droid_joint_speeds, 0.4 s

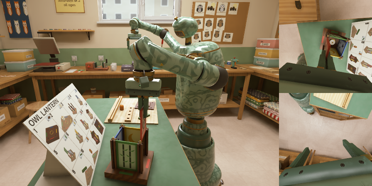R joints 153 45 -122 78 -105 131 -146, 504 -341 396, 1 2 -100, 82 57 2, 110. L joints 111 96 -79 81 -151 143 11, 336 659 232, 0 1 -100, 99 -12 0, 3. Torso joints 259. Base. Camera 289 1186 481, 11 -94 -31, -99 -11 0

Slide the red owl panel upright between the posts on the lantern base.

[0.00, 0.00, 0.00, 0.00, 0.00, 0.00, 0.00, 0.00, 0.01, 0.07, -0.25, 0.06, 0.37, -0.45, 0.34, 1.00, 0.000, 0.000, 0.000, 0.000]
